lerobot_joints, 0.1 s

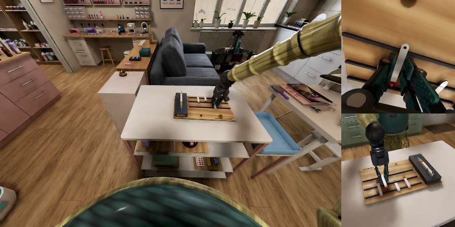R joints 131 13 23 95 -45 -34 29, 845 -130 41, 22 5 -97, -20 98 0, 20. Torso joints 466. Camera 129 21 577, 69 18 -70, 26 -97 0
{"j1.pos": 130.8, "j2.pos": 12.9, "j3.pos": 22.6, "j4.pos": 95.5, "j5.pos": -45.3, "j6.pos": -33.5, "j7.pos": 29.0, "grip.pos": 18, "t1.pos": 466.1}

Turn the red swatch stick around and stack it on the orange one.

{"j1.pos": 130.4, "j2.pos": 12.9, "j3.pos": 23.0, "j4.pos": 94.7, "j5.pos": -45.0, "j6.pos": -34.4, "j7.pos": 28.5, "grip.pos": 26, "t1.pos": 466.0}
